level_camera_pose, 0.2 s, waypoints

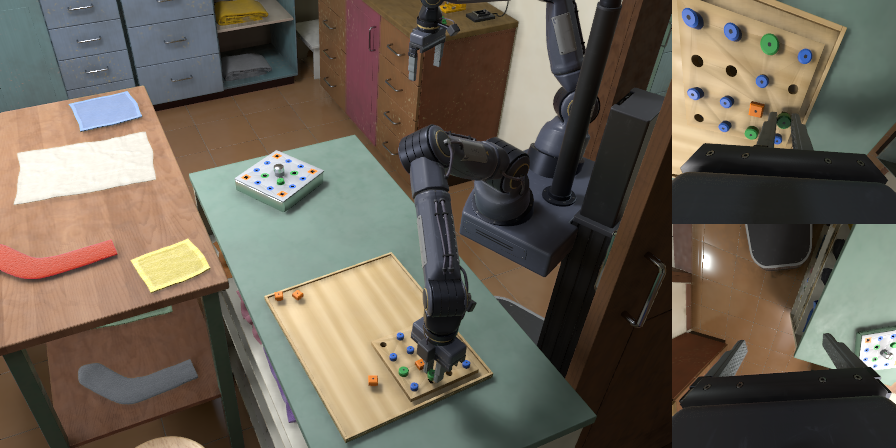R 254 849 1734, 0 100 0, -67 0 -74, 110. L 200 1110 855, -1 100 1, 61 1 -79, 20. Base. Camera 1157, 0 64 77, 100 1 0
R563712683500600500433500426110 L550778464499600501561501421020 B500500500

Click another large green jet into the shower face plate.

R564712683500600500433500426110 L550774464499600501561501421000
